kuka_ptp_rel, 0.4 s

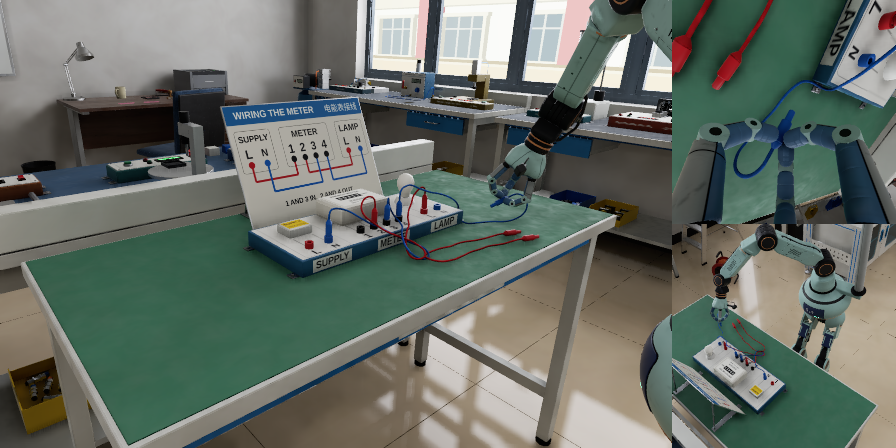R joints 47 45 88 46 35 -65, 466 -404 65, 40 4 -91, 88 -31 37, 7, tips 0 -15 133, 7 4 129, -8 7 133. Torso joints 272. Base. Camera 27 742 423, 61 -71 -35, -76 -65 2

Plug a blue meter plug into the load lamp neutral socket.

PTP_REL {A1 3.66, A2 7.62, A3 -6.75, A4 7.92, A5 11.37, A6 2.11}
GRIP(0.0)
